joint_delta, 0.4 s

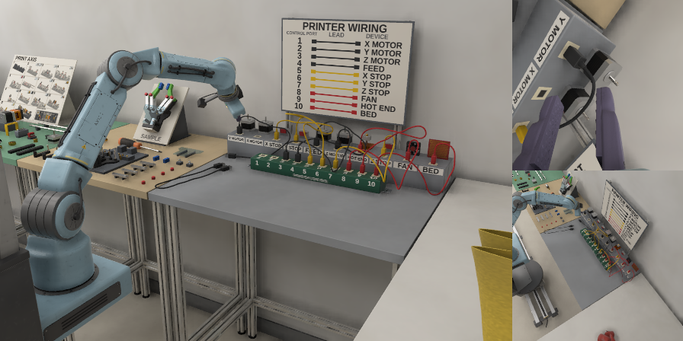R joints -11 41 -36 69 43 59 -21, 769 -44 1016, 62 22 -75, 39 75 54, 32. Torso joints 399. Base. Camera -639 -989 1419, 80 49 -34, 52 -86 -1

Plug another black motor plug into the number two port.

R566556482441557716795500 B500500500
